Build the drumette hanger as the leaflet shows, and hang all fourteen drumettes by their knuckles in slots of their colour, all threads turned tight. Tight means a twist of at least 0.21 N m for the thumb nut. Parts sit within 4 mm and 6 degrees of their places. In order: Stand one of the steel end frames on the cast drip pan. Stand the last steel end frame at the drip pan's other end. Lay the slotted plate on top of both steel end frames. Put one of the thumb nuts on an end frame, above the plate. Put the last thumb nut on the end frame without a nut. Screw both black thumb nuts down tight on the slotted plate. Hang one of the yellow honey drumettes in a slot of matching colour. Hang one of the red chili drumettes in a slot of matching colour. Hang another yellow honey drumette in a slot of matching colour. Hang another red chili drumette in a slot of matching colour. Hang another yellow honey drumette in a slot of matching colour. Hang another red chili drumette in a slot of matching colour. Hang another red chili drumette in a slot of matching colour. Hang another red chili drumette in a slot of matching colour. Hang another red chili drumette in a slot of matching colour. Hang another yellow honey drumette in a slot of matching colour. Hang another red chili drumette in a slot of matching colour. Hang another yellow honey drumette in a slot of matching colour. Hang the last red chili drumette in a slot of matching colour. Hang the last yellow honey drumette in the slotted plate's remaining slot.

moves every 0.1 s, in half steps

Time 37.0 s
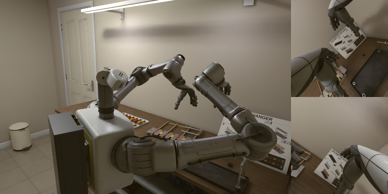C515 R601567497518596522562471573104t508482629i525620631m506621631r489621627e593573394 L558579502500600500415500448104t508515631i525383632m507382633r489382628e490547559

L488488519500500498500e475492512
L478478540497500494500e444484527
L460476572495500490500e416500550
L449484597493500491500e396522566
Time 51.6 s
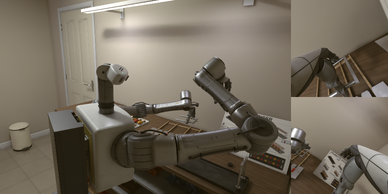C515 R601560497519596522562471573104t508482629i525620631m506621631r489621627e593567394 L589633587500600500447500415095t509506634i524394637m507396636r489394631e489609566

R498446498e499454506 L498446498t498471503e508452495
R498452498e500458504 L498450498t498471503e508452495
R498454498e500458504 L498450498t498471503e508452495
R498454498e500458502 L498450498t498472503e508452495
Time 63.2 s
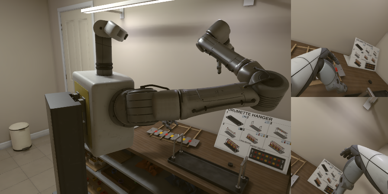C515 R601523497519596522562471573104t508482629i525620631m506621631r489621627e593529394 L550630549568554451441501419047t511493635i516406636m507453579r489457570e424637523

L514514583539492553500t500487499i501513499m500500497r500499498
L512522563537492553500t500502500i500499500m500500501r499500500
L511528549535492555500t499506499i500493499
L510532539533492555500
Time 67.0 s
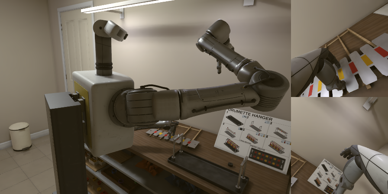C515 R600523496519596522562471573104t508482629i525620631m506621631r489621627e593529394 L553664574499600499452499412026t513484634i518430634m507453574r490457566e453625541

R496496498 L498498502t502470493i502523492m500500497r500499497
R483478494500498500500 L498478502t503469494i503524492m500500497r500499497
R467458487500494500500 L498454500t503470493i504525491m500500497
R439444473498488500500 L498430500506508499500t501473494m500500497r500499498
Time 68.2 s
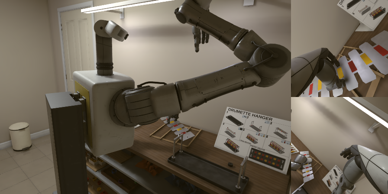C515 R559496478511596524539473588104t508482629i525620631m506621631r489621627e588508389 L552634577497597525414510450023t514480634i519430634m507452568r489453560e447612559

R401462425500496500500e471434444 L494448497516546501500t501474494
R402468419502500500500e467436443 L493448495518546498500t501473494e462454542
R404470418502502500500 L493450495518546496500t501474494
R408474422500504502500 L493450495516548495500t501474494
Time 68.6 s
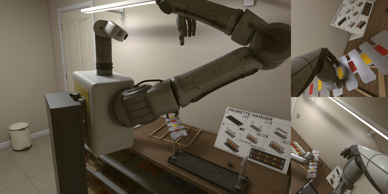C515 R539489463512596526538471588104t508482629i525620631m506621631r489621627e581495379 L552624577508593537403515483023t514480634i519430634m507452568r489453560e439603567

R415476427500504500500e455440444 L493452493514548495500t501474494
R430480438500504500500e454448442 L493454489511548493500t501473494
R445484449500504500500 L493452485509548493500t501473494
R469492469 L494454480507548493500t501473494
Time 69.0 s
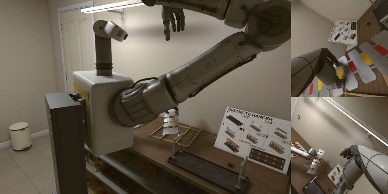C515 R524485451513596526541471586104t508482629i525620631m506621631r489621627e572484369 L551615575525588539404519518023t513481634i519430634m507452568r489453560e430592574

R489496489 L498456476505548493500t501473494
L501460470504550496500t501474494
L503462464502550498500t501473494
L504466453498550500500t501473494
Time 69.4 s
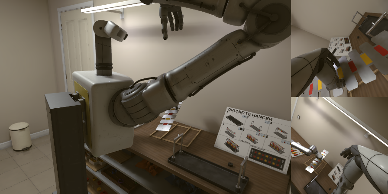C515 R523485450513596526541471586104t508482629i525620631m506621631r489621627e572483369 L552607569540586531417520551023t513481634i519430634m507452568r489453560e425577580

L509470445496550502500t501473494
L514474438496550504500t501473494
L520480434497550508500t501473494
L525486427497550510500t501473494
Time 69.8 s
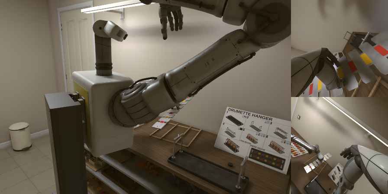C515 R523485450513596526541471586104t508482629i525620631m506621631r489621627e571483369 L554603558546587517436519574023t513481634i519431634m507452568r489453560e432564584

L529492421495550512500t501473494
L531496417497548514500t501473494
L534498413499548516500t501473494
L536500408502548518500t501474494
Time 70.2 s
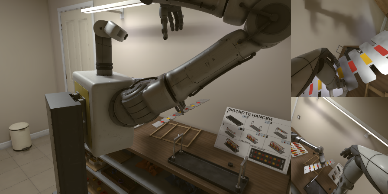C515 R523485450513596526541471586104t508482629i525620631m506621631r489621627e571483369 L561603540540592499467515593023t513480634i519431634m507452568r489453560e450565582

L538504408502548518500t501473494
L540508408504548518500t501473494
L542510406506546518500t501474494
L541510404508546517500t501474494
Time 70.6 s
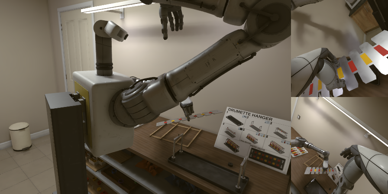C515 R523485450513596526541471586104t508482629i525620631m506621631r489621627e571483369 L569606521526596490500511599023t513480634i519431634m507452568r489453560e476566574

L541512404509546515500t501474494e630490428
L541516402509546515500t501473494e629486416
L543520402511544515500t501474494e624486402
L543524402513544513500t501474494e622488386
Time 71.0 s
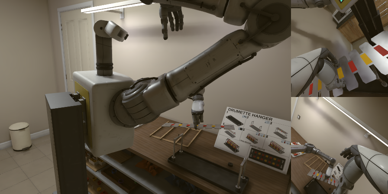C515 R523485450513596526541471586104t508482629i525620631m506621631r489621627e571483369 L576609503512599489528507596023t513480634i519431634m507452568r489453560e502564557

L541524404515544511500t501474494e613484375
L534526414513538509500t501474494e593486379
L528526431513532507500t501474494
L518526454511522505500t501474494
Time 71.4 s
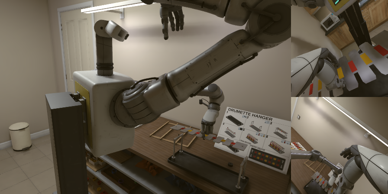C515 R524485449513596526541471586104t508482629i525620631m506621631r489621627e571483369 L585617483501600497556501583023t513480634i519431634m507452568r489453560e520562533

L509522471506512501500t501474494i502525491
L503510488502504500500t501474494
Lt502473494
L496496502t502473494
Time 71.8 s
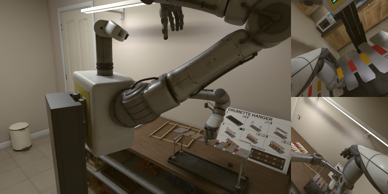C515 R523485449513596526541471586104t508482629i525620631m506621631r489621627e571483369 L587620479499600500561500579023t513481634i517431634m507452568r489453560e524562525

L496496500500500498500t501473494
Lt501473494
Lt501473494
L494494503t501473493
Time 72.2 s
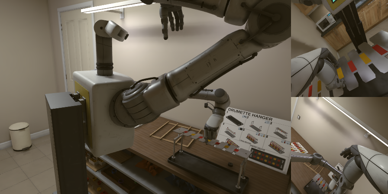C515 R523485449513596526541471586104t508482629i525620631m506621631r489621627e571483369 L587620479500600500561500579023t513481634i517431634m507452568r489453560e524562526

R494498501 Lt501473493
Lt500473493
Lt500473493i504525490
Lt500473494
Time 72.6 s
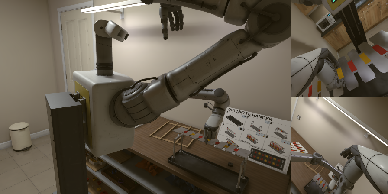C515 R523485449513596526541471586104t508482629i525620631m506621631r489621627e571483369 L586620480500600500561500579023t513481634i517431634m507452568r489453560e524562526

Lt500473494
L496502498504500496500t500473494
L494512499509500489500t500473493
L494518499513500487500t500473493
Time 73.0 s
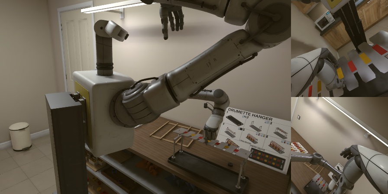C515 R524485449513596526541471586104t508482629i525620631m506621631r489621627e571483369 L587621479503600503561496579023t513481634i516431634m507452568r489453560e523563527

L494516499513500487500t500473493
L494512497509502491500t499473494
L496506498t499473494
L496502500t499473493
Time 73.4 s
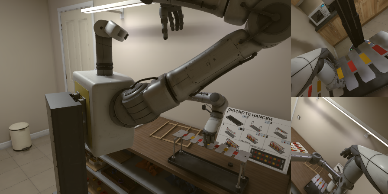C515 R523485449513596526541471586104t508482629i525620631m506621631r489621627e571483369 L586625479509599510561487578023t513481634i516431634m507452568r489453560e522564529

L496500502t499473493
L496502502t499473493
L496502500t498473494
L496504500t498473494
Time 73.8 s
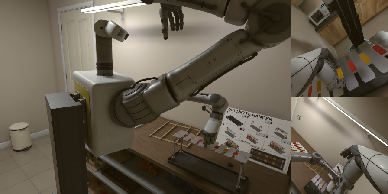C515 R523485449513596526541471586104t508482629i525620631m506621631r489621627e571483369 L587626479509599509561487578023t513481634i516431634m507452568r489453560e522565528

L496504500t498473494
L496506500t498473494
L496508500t498473493
L496508500t498473493
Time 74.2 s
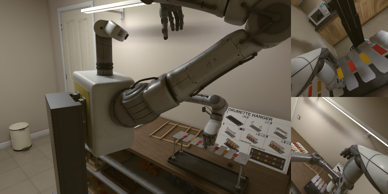C515 R523485449513596526541471586104t508482629i525620631m506621631r489621627e571483369 L587628479509599509561487578023t513481634i516431634m507452568r489453560e522566528

L496506500t498473493
L496502498t497473494
Lt497473494
L496498500t497473494
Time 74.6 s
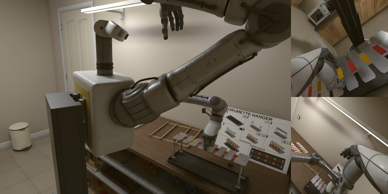C515 R523485449513596526541471586104t508482629i525620631m506621631r489621627e571483369 L587630479509599509561487578023t513481634i516431634m507452568r489453560e522567528

Lt497473494i505525490
Lt497473494
Lt498486498i502513496
Lt500501500i499500500
